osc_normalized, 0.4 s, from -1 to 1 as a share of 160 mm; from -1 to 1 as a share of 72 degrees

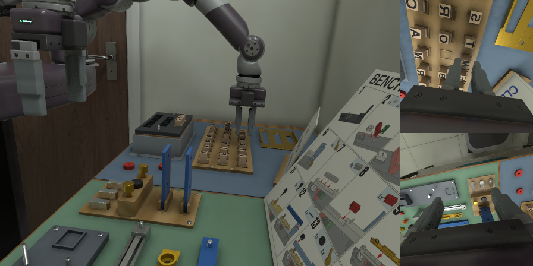R 280 -226 199, 0 0 -100, -1 100 0, 94. L 573 167 62, 0 -1 -100, 100 1 0, 24. Base. Camera 551 -617 292, -12 95 -30, 99 15 5

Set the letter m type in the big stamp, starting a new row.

[0.000, 0.000, 0.000, 0.000, 0.000, 0.000, -1.00, 0.000, 0.005, -0.063, 0.004, 0.001, -0.003, 0.49, 0.000, 0.000, 0.000]
